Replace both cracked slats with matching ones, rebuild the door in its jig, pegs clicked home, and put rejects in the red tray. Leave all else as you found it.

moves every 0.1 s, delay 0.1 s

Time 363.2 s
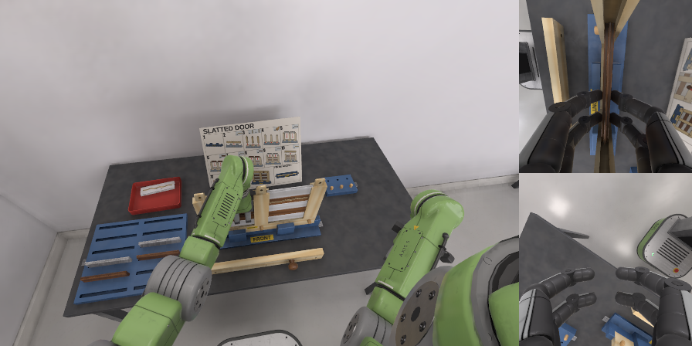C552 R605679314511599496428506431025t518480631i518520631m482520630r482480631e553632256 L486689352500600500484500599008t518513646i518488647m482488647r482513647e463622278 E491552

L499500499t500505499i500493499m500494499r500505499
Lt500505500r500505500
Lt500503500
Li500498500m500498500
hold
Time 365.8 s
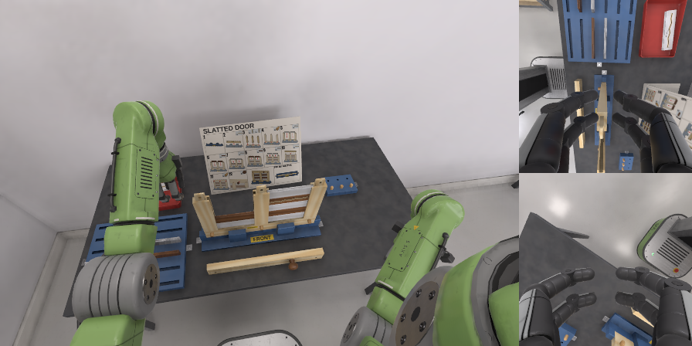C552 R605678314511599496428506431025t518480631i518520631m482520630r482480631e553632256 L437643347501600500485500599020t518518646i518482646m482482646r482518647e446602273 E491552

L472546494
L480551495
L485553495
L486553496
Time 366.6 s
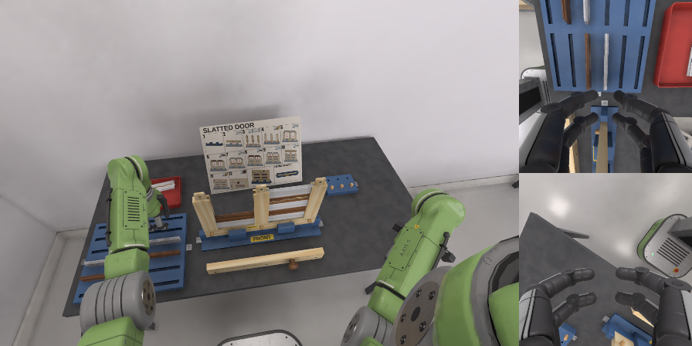C552 R605678314511599496428506431025t518480631i518520631m482520630r482480631e553631256 L418684343500600499485501599020t518518646i518482646m482482646r482518647e440620270 E491552

L489551496
L493548497
L496540499
L499532499
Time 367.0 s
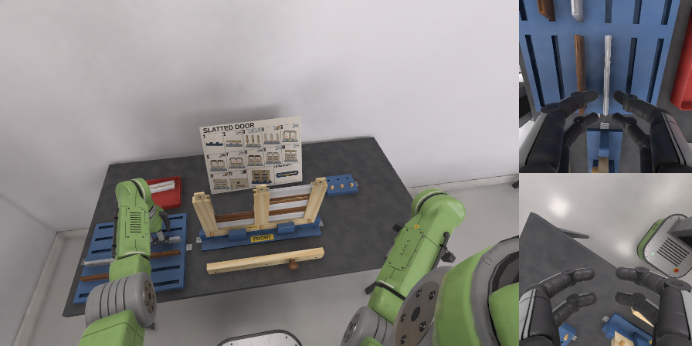C552 R605678314511599496428506431025t518480631i518520631m482520630r482480631e553631256 L414706342501600499485501599020t518518646i518482646m482482646r482518647e438626271 E491552

L501525499
L501520499
L501510500
L501503499
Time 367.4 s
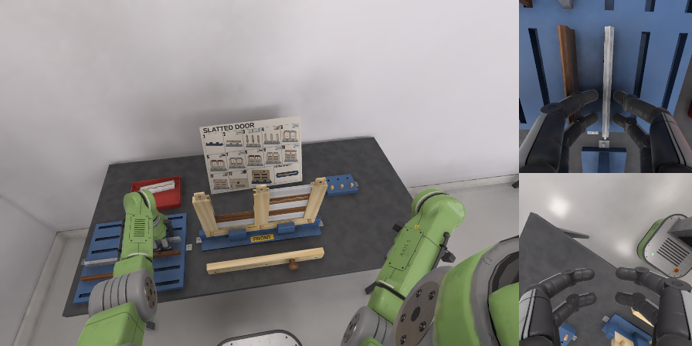C552 R605678314511599496428506431025t518480631i518520631m482520630r482480631e553631256 L413717342500600499485501599020t518518646i518482646m482482646r482518647e437628273 E491552

hold
hold
hold
hold
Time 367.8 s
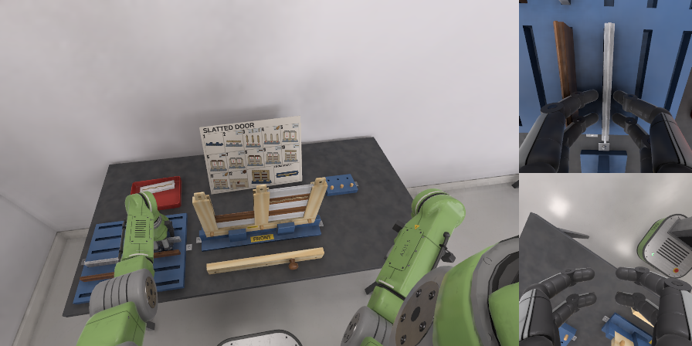C552 R605678314511599496428506431025t518480631i518520631m482520630r482480631e553631256 L413718342500600500485500599020t518518646i518482646m482482646r482518647e437629273 E491552

L500500500
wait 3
Lt500496501i500504501m500504501r500495500
hold
Lt500495500i500505500m500504500r500495500
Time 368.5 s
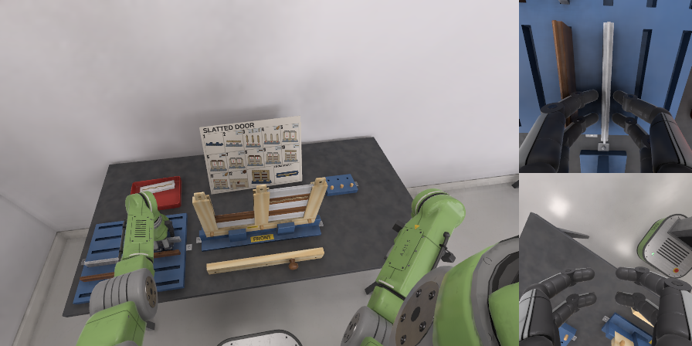C552 R605678314511599496428506431025t518480631i518520631m482520630r482480631e553631256 L413718342500600500485500599019t518517647i518482647m482483646r482517647e437629273 E491552

Lt500494500i500506500m500506500r500494500
Lt500494500i500506500m500506500r500495500
Lt500494500i500506500r500494500
Lt500496498i500506498m500505498r500495498
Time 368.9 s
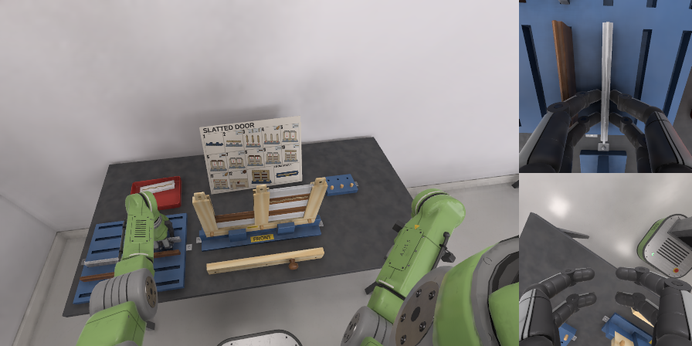C552 R605678314511599496428506431025t518480631i518520631m482520630r482480631e553631256 L413718342500600500485500599007t518511647i518488647m482488647r482511647e437629273 E491552

Lt500490495i500514493m500514493r500486493
Lt500485491i500523487m500522488r500479488
Lt500483491i500524487m500523487r500477487
Lt500484492i500523488m500522488r500478488
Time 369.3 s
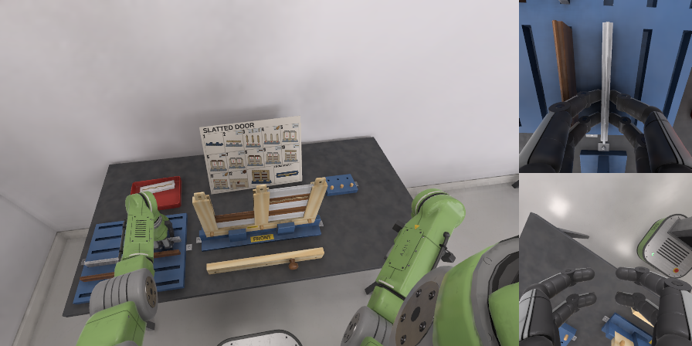C552 R605678314511599496428506431025t518480631i518520631m482520630r482480631e553631256 L413718342500600500485500599004t518510647i518489647m482489647r482510646e437629273 E491552

hold
L500494499m500522489
L500486499
L500475499
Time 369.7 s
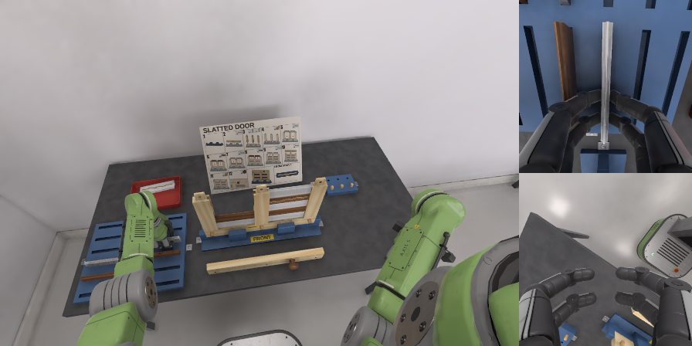C552 R605678314511599496428506431025t518480631i518520631m482520630r482480631e553631256 L414717342500600500485500599004t518510646i518490647m482489646r482510646e437629273 E491552

L501466499
L502458499
L504453500
L506450501
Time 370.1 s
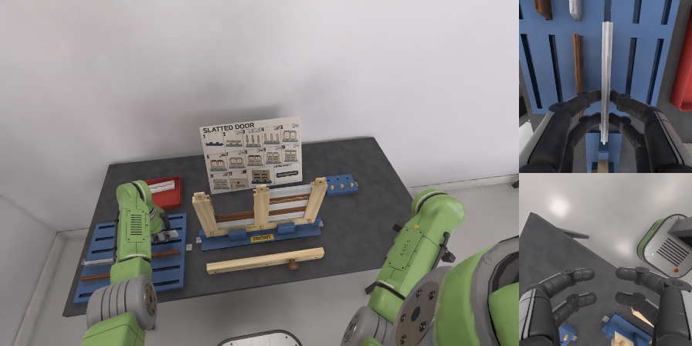C552 R605678314511599496428506431025t518480631i518520631m482520630r482480631e553631256 L414702342500600501485499599004t518510646i518490647m482489646r482510646e438627270 E491552

L508448502
L510447502
L511446502
L510447502
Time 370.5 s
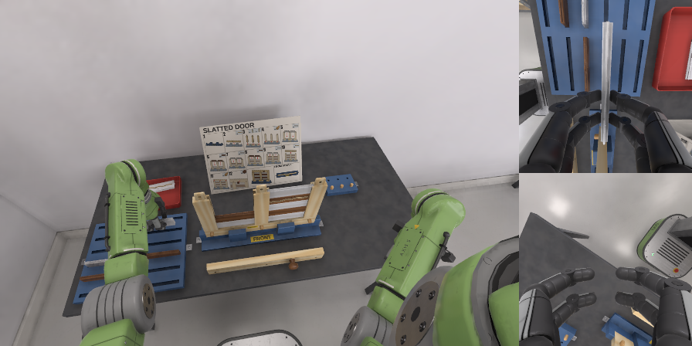C552 R605678314511599496428506431025t518480631i518520631m482520630r482480631e553631256 L418680343500600501485499599004t518510646i518490647m482489646r482510646e440621268 E491552

L510446503
L511446502
L511447502
L514448502
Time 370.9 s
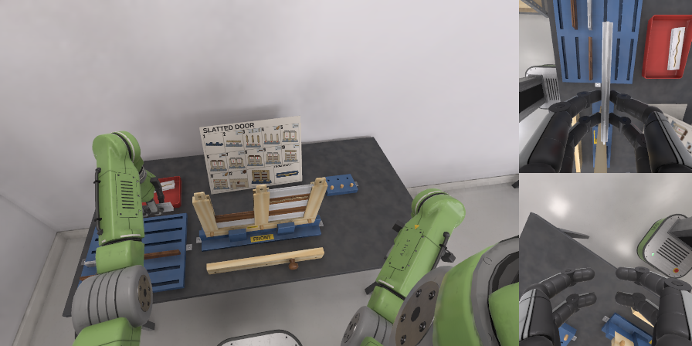C552 R605678314511599496428506431025t518480631i518520631m482520630r482480631e553631256 L422658344500600501485499599004t518510646i518490647m482489646r482510646e441612270 E491552

L521451503
L531459504
L542469505
L549481505
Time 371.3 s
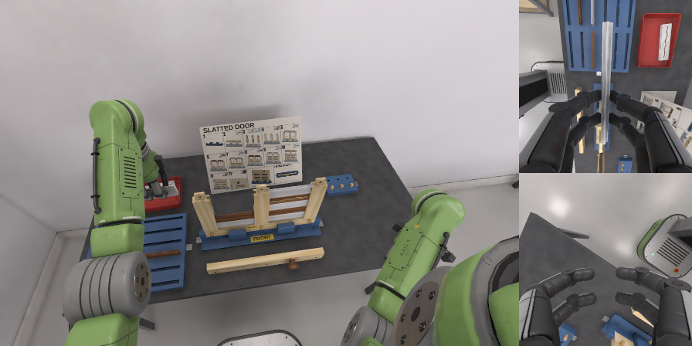C552 R605678314511599496428506431025t518480631i518520631m482520630r482480631e553631256 L432639346500600501485499599004t518510646i518490647m482489646r482510646e444601273 E491552

L552492505
L553498505
L553499505500501500500
L553499505
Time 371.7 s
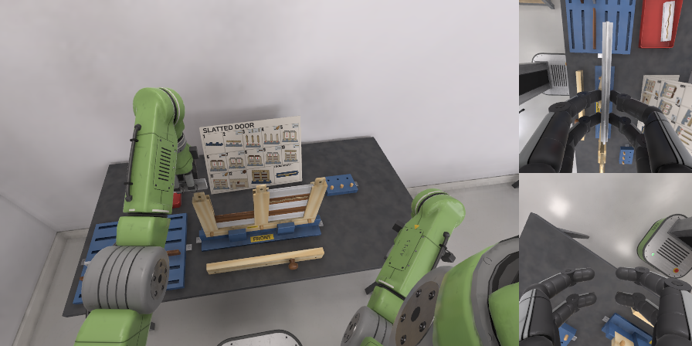C552 R605678314511599496428506431025t518480631i518520631m482520630r482480631e553631256 L454636349499600500485500599004t518510646i518490647m482489646r482510646e451598275 E491552

L553500505e520496509
L550500504e520493509
L545500504e519494509
L536502503e515497508
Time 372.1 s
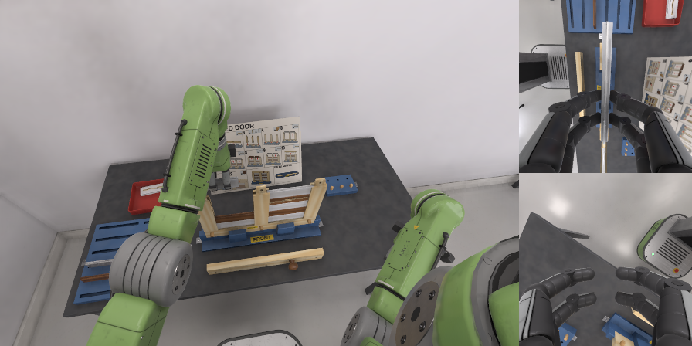C552 R605679314511599496428506431025t518480631i518520631m482520630r482480631e553632256 L476637351499600499486500599004t518510646i518490647m482489646r482510646e459597279 E491552

L525504502e511499505
L514504501
hold
hold
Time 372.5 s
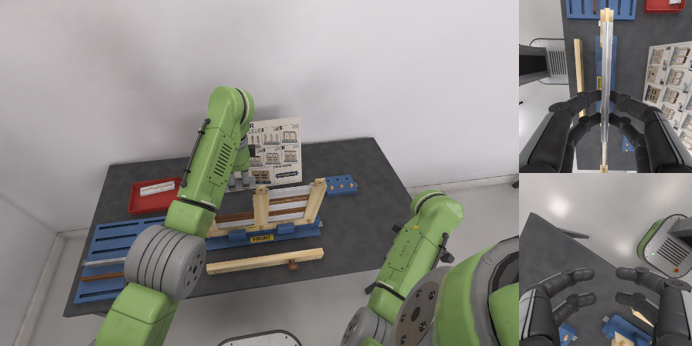C552 R605679314511599496428506431025t518480631i518520631m482520630r482480631e552632256 L486639352499600500486500599004t518510646i518490647m482489646r482510646e464596281 E491552

hold
hold
hold
L499499498
L498499498
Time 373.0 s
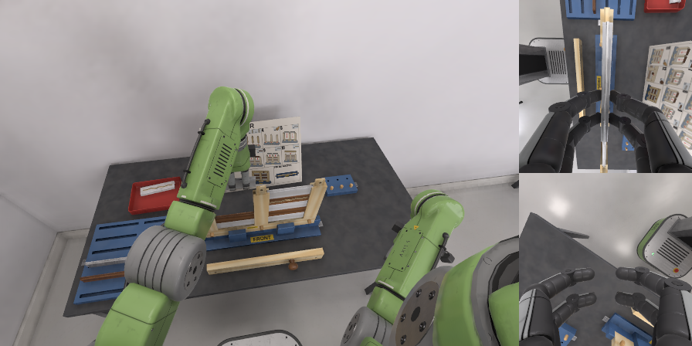C552 R605679314511599496428506431025t518480631i518520631m482520630r482480631e553632256 L486639352499600500486500599004t518510646i518490647m482489646r482510646e465597281 E491552

hold
hold
hold
L499501499499499500500
L499504499
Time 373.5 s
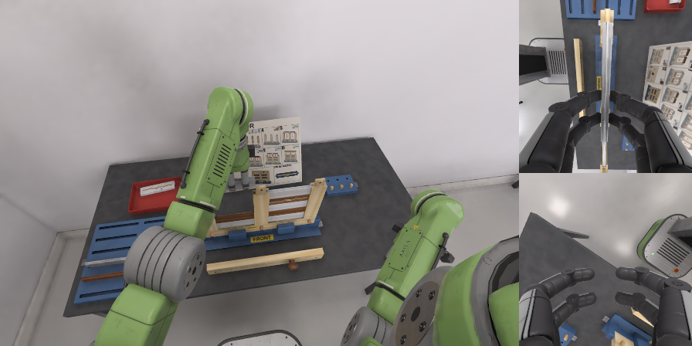C552 R605679314511599496428506431025t518480631i518520631m482520630r482480631e553632256 L486639352499600500486500599004t518510646i518490647m482489646r482510646e464597281 E491552

L499509499499499500500
L499513499
L499516499
L499517498
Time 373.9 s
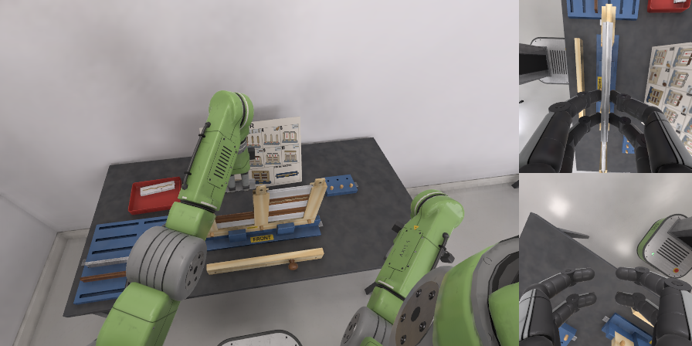C552 R605679314511599496428506431025t518480631i518520631m482520630r482480631e552632256 L486642352499600498484502599004t518510646i518490647m482489646r482510646e464599282 E491552

L499516498
L499512498
L499506499501500500500
hold
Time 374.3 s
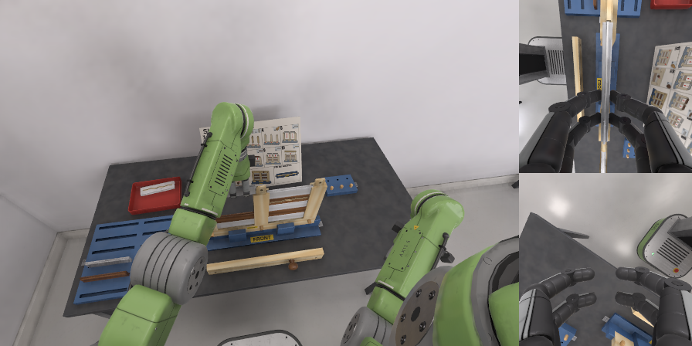C552 R605679314511599496428506431025t518480631i518520631m482520630r482480631e553632256 L486649352499600498484502599004t518510646i518490647m482489646r482510646e464603281 E491552

hold
hold
L499509498
L499520498
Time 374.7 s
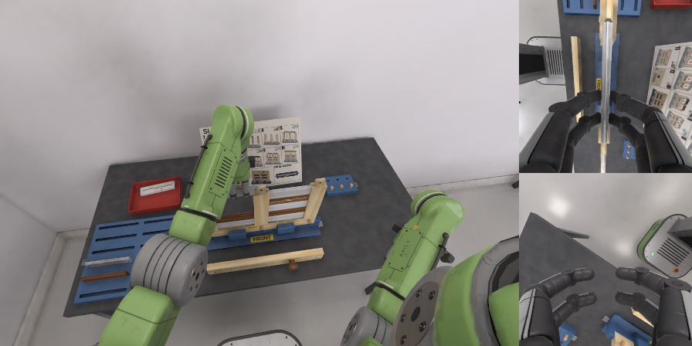C552 R605679314511599496428506431025t518480631i518520631m482520630r482480631e553632256 L486650352499600499484501599004t518510646i518490647m482489646r482510646e464604281 E491552

L499532499
L499538500
L499542499500500499500
L499540498
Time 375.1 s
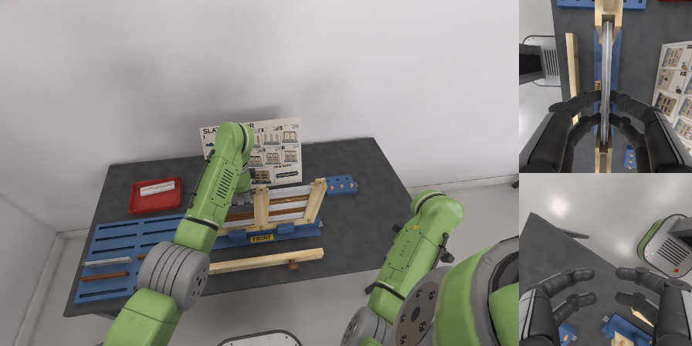C552 R605679314511599496428506431025t518480631i518520631m482520630r482480631e553632256 L486664352499600498485502599004t518510646i518490647m482489646r482510646e464610280 E491552

L499532498
L500522498
L500514499i500523487r500479489
L499509499t500488494i500518491m500517492r500484492
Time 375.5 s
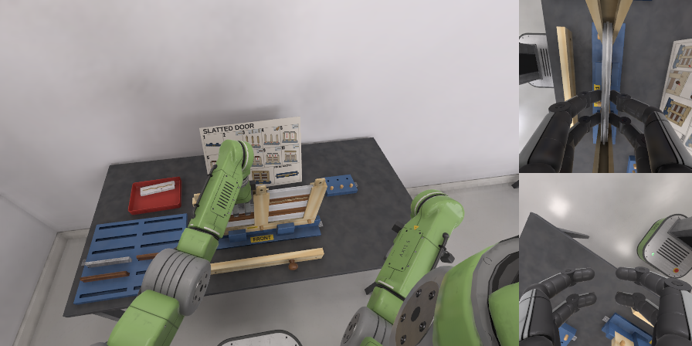C552 R605679314511599496428506431025t518480631i518520631m482520630r482480631e553632256 L486677352500600498485502599004t518510646i518490647m482489646r482510646e464617279 E491552

L499505499t500496499i500506498m500506498r500494498
Lt500501500i500499500m500499500r500501500
Lt500501500i500499500m500499500r500501500
Lt500502500i500498500m500498500r500501500
Lt500502500i500498500m500498500r500502500
